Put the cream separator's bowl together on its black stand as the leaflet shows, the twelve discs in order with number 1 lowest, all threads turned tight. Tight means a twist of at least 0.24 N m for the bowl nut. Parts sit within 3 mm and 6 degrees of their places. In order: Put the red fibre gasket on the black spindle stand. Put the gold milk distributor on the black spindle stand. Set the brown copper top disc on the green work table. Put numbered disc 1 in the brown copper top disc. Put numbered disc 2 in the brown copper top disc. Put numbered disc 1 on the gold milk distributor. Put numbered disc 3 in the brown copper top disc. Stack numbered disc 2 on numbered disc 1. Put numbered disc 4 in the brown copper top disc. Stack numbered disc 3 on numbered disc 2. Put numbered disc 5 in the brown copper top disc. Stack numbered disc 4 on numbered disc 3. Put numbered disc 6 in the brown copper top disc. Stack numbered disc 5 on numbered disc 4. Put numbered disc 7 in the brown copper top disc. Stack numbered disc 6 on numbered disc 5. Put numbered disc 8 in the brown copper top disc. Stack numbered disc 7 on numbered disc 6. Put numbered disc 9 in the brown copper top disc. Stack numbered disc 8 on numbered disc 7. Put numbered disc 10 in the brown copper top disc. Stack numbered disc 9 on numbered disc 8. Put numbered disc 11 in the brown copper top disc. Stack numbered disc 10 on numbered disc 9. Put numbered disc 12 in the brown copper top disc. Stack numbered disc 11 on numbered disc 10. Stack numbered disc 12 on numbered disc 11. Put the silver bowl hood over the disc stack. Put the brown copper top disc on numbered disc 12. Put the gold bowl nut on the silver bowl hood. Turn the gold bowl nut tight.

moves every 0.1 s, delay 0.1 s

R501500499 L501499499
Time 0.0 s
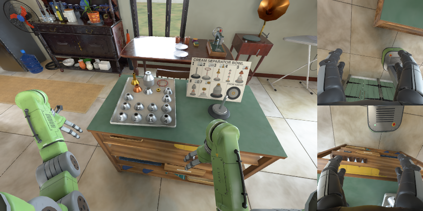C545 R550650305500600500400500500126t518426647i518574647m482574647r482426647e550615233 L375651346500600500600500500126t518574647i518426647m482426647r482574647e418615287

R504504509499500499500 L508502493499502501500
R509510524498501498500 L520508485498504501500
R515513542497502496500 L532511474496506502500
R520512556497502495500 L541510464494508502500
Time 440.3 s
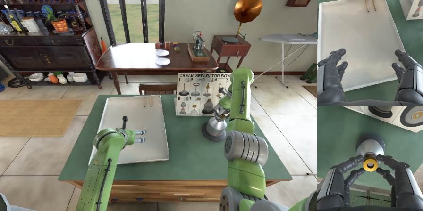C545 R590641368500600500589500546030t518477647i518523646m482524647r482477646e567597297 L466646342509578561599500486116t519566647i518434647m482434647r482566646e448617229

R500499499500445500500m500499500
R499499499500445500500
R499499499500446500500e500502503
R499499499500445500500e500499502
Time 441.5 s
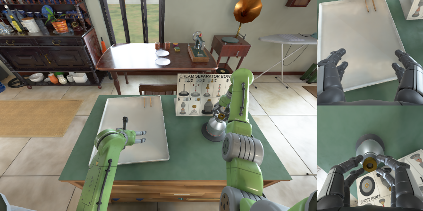C545 R590642368500600500405500531030t518477647i518523646m482523647r482477647e568602298 L466647342509578561599500486116t519566647i518434647m482434647r482566646e448618229

R499499499500445500500
R499499499500445500500
R499499498500445500500
R499499498500446500500
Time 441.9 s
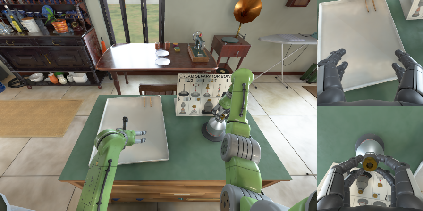C545 R590642368500600500411500455030t518477647i518523646m482523647r482477647e568605299 L466647342509578561599500486116t519566647i518434647m482434647r482566646e448618229

R500499499501446500500
R500499499501445500500
R500499499500445500500
R499499499500445499500
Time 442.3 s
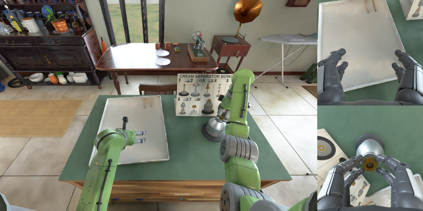C545 R590642368500600500468500405030t518477647i518523646m482523647r482477647e568607300 L466647342509578561599500486116t519566647i518434647m482434647r482566646e448618229

R499499499500448500500
R499499498500460500500
R500498498500475500500
R499499499500488500500
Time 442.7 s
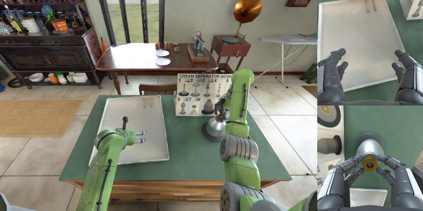C545 R590642368500600500525500403030t518477647i518523646m482523647r482477647e568607300 L466647342509578561599500486116t519566647i518434647m482434647r482566646e448618229

hold
hold
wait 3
R500500498
hold
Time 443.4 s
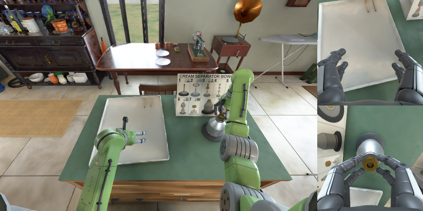C545 R590642368500600500528500404030t518477647i518523646m482523647r482477647e568607300 L466647342509578561599500486116t519566647i518434647m482434647r482566646e448618229

hold
hold
R500499499500501500500t500506500i500496501m500494500r500505500
R500499498500502500500
R500499498500503500500t500506500i500495500m500494500r500505500e499497498 Le500501501
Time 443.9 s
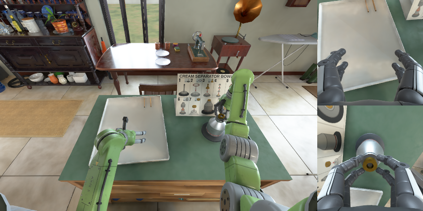C545 R590642368500600500527500404022t518482647i518520647m482518647r482481647e568607300 L466647342509578561599500486116t519566647i518434647m482434647r482566646e448618229

R499499498500503500500t500506500i500494500m500494500r500505500e499496498
R499499499501504500500t500501500i500494500m500494500r500505500
R499500499500504500500i500494500m500494500r500501500
R500499498500506500500t500503499i500498499m500498499r500501499
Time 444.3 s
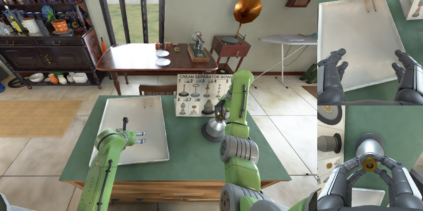C545 R590643368500600500521500402016t518483647i518515647m482515648r482483647e568607299 L466648342509578561599500486116t519566647i518434647m482434647r482566646e448618229

R500499499500511500500t500508497i500494497m500492496r500507497
R499500499500529500500t500513496i500489495m500486494r500514495
R499499499500547499500t500511496m500487495
R500499498500556499500i500489496m500486495
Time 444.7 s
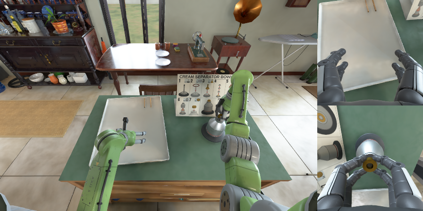C545 R590643368500600500484500401012t519486647i518514646m482514647r482485646e568605298 L466648342509578561599500486116t519566647i518434647m482434647r482566646e448618229

R500498498500558500500t500511496i500487495m500484494r500513495
R500498498500559500500t499512495i500485494m500483493r500515494
R500499498500559500500m500482492r500516494
R500499498500558499500m500483492
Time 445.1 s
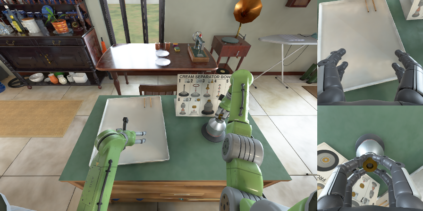C545 R590643368500600500416500445011t519486647i518513646m482513647r482486646e567600297 L466648342509578561599500486116t519566647i518434647m482434647r482566646e448618229

R500498498500558499500
R500498498500559500500
R500499498501559500500
R500498498500558500500
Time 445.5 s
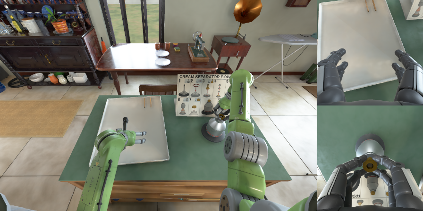C545 R590643368500600500403500525011t519486647i518513646m482514647r482486646e567595295 L466648342509578561599500486116t519566647i518434647m482434647r482566646e448618229

R500498498500558500500e500496500
R500499498500558500500e500501501
R500498498500558500500e500502501
R500498498500559500500e500499501
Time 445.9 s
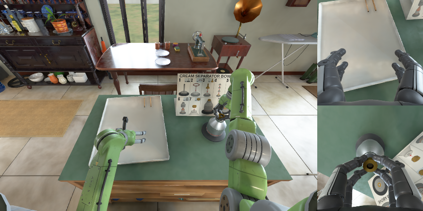C545 R590642368500600500453500588011t519487647i518513646m482514647r482486646e567593295 L466647342509578561599500486116t519566647i518434647m482434647r482566646e448618229

R500499498500559500500e500500501
R500499498500558500500e500500501
R500498498500558500500e500500500
R500498498500558500500e500500500
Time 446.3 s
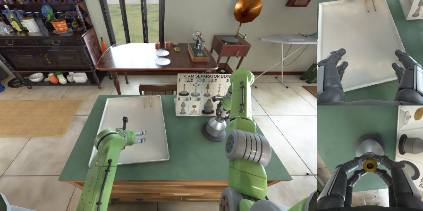C545 R590642368500600500533500594011t519487647i518513646m482514647r482486646e567593296 L466647342509578561599500486116t519566647i518434647m482434647r482566646e448618229

R500499498500559500500e500500500
R500499498500559500500e500500500
R500498498500558500500e500500500
R500498498500558500500e500500501
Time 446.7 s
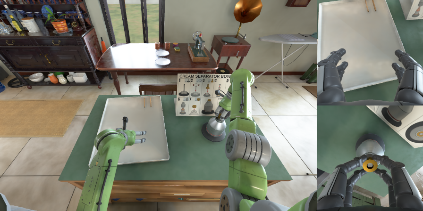C545 R590642368500600500592500539011t519487647i518513646m482514647r482486646e567593295 L466647342509578561599500486116t519566647i518434647m482434647r482566646e448618229

R500499498500558500500e500501501
R500499498500559500500e500500501
R500498498500556500500e500500501
R500498498500542499500
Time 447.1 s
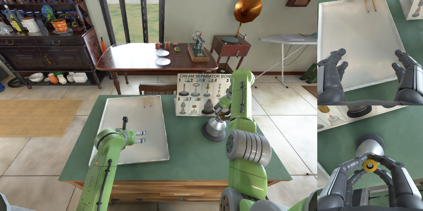C545 R590642368500600500591500459011t519486647i518513646m482514646r482486646e567593296 L466647342509578561599500486116t519566647i518434647m482434647r482566646e448618229

R500498498500526499500
R499498498500512500500
hold
hold
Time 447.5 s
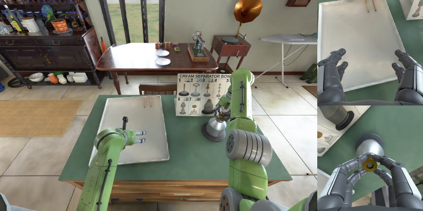C545 R590642368500600500579500438011t519486647i518513646m482514646r482486646e567592295 L466647341509578561599500486116t519566647i518434647m482434647r482566646e448618229

hold
R500498498500498500500t499509496i500489495m500486494r500511495
R500498498500497500500t500503499i500496499m500495499r500504499
R499498498500495500500t500499500i500501500m500501500r500499500
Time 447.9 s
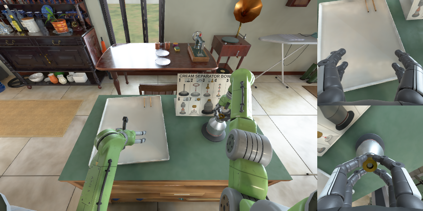C545 R591642368500600500580500440012t519486647i518513646m482514647r482485646e567592295 L466647341509578561599500486116t519566647i518434647m482434647r482566646e448618229

R499499498500491500500t500499500i500501500
R499499498500474500500t500499500i500502500m500502500r500499500
R499499498500456500500t500498500i500502500m500503500r500499500
R499499499500447500500t499495500i500505500m500506500r500496500e501512503 Le500499501
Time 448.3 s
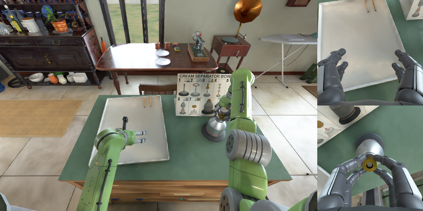C545 R590642368500600500595500470018t519483647i518517647m482516647r482483647e567593296 L466647342509578561599500486116t519566647i518434647m482434647r482566646e448618229

R499499499500445500500t499492499i500507499m500507499r500493499
R499499499500445500500m500505500r500495500
R500499499500446500500t500497500i500503500m500503500
R500500499500446500500t500501500
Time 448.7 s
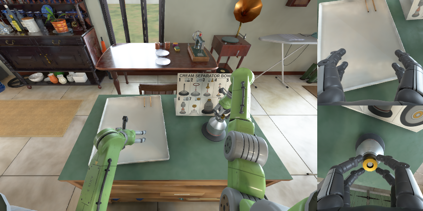C545 R590641368500600500589500545031t519476646i518523646m482522646r482477647e567597297 L466646342509578561599500486116t519566647i518434647m482434647r482566646e448617229

R500499499500445500500t500501500
R499499499500445500500
R499499499500445500500e501502501
R499499499500446500500
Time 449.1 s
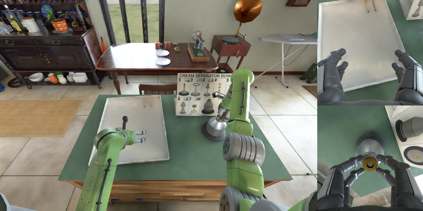C545 R590642368500600500531500595030t519477646i518523647m482523646r482477647e567600297 L466646342509578561599500486116t519566647i518434647m482434647r482566646e448617229

R499499498500446500500e500499502
R499500498500446500500
R500499499500446500500e500498501 Le500500501
R500500499499445500500
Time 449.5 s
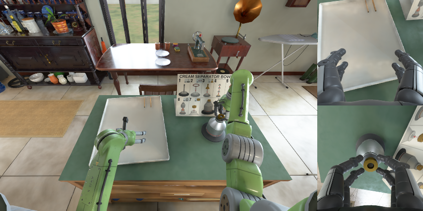C545 R590643368500600500447500585030t519477646i518523647m482523647r482477647e567602297 L466648342509578561599500486116t519566647i518434647m482434647r482566646e448618229

R500499499500445500500
R499499499500445500500
R499498499500446500500
R499499499500445500500
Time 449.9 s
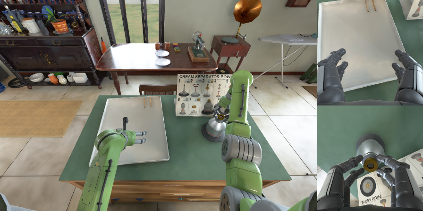C545 R590643368500600500405500533030t519477646i518523647m482523647r482477647e568604298 L466648342509578561599500486116t519566647i518434647m482434647r482566646e448618229

R499499499500446500500
R500499499500446500500
R499499499500446500500
R500499499500445500500
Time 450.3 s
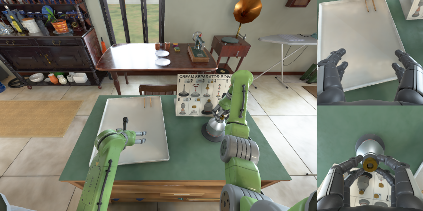C545 R590643368500600500414500449030t519477646i518523647m482523647r482477647e568607299 L466648342509578561599500486116t519566647i518434647m482434647r482566646e448618229

R499499498500445500500
R499499498500445500500
R499499499500445500500
R499499499500446500500
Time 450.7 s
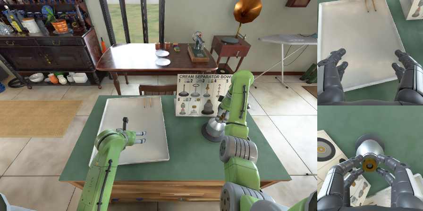C545 R590643368500600500466500406030t519477646i518523647m482523647r482477647e568608300 L466648342509578561599500486116t519566647i518434647m482434647r482566646e448618229

R500499499500448500500
R500499499501460500500
R500499499501475500500
R499499498500488500500
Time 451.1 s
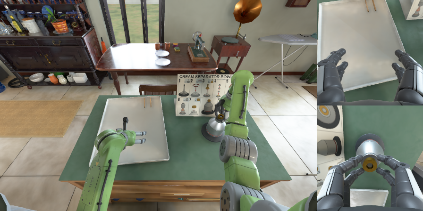C545 R591643368500600500523500403030t519477646i518523647m482523647r482477647e568609300 L466648342509578561599500486116t519566647i518434647m482434647r482566646e448618229

hold
hold
hold
R499499499500502500500t500504500i500495500m500495500r500506500
R499499499500503500500
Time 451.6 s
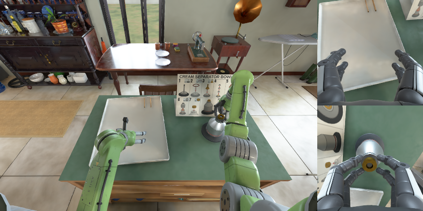C545 R590643368500600500526500404030t519477646i518523647m482523647r482477647e568608300 L466648342509578561599500486116t519566647i518434647m482434647r482566646e448618229

R499499499500503500500t500504500i500495500m500495500r500506500e499496499 Le500501501
R499499499500503500500t500504500i500495500m500495500r500506500e500496499
R499499499501504500500t500504500i500495500m500495500r500501500
R499499498500504500500t500504500i500495500m500495500
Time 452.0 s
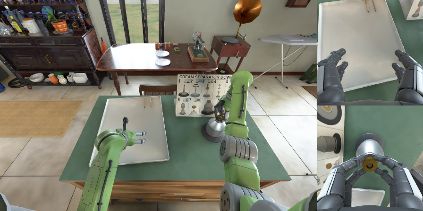C545 R590644368500600500522500402019t519482646i518517647m482517647r482484647e568608299 L466648342509578562599500486116t519566647i518434647m482434647r482566646e448619229

R499499498500506500500t500502499i500497499m500497499r500505498
R499499499500511500500t500506497i500491496m500492496r500513495
R499499499500529500500t500508496i500489495m500490495r500515494
R499499499500546500500t500507497m500491496r500513495
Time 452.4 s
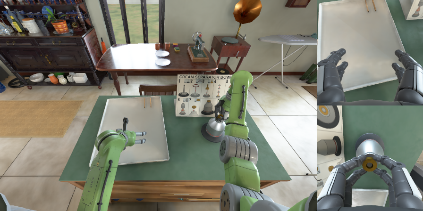C545 R590644368500600500509500400015t519484646i518515646m482513646r482486646e568607299 L466648342509578561599500486116t519566647i518434647m482434647r482566646e448619229

R499498499500556499500i500489496
R500498498500558499500t499507498i500487495m500490496r500514495
R500498498501558500500t499509497i500486494m500488495r500515494
R500498498501558500500i500485494r500516494
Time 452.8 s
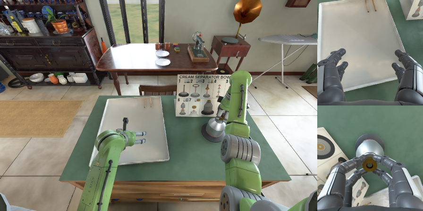C545 R590644368500600500428500430013t519485646i518514646m482512645r482486646e567602297 L466649342509578561599500486116t519566647i518434647m482434647r482566646e448619229

R500498498500558500500m500488495
R499498498500558500500
R499498498500558500500
R499498498500559500500
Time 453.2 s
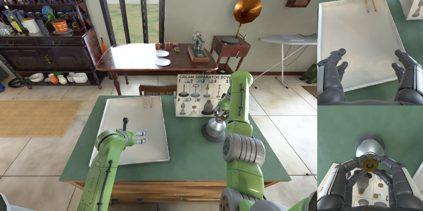C545 R590644368500600500400500495012t519486646i518514646m482512645r482486646e567597296 L466648341509578561599500486116t519566647i518434647m482434647r482566646e448619229

R499498498500559500500
R499498497500558500500e500494501
R499499497500557500500e500500501
R499499497500558500500
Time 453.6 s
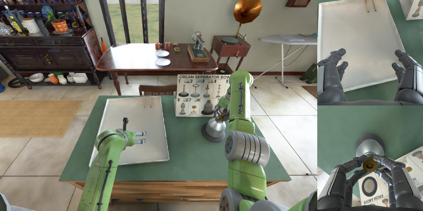C545 R590644368500600500429500571012t519486645i518514646m482512645r482487646e566594295 L466648341509578561599500486116t519566647i518434647m482434647r482566646e448619229

R499498497500558500500e500499501 Le500499502
R499498498500558500500e500501502
R499499498500558500500e500501501
R499498498500558500500e500499501
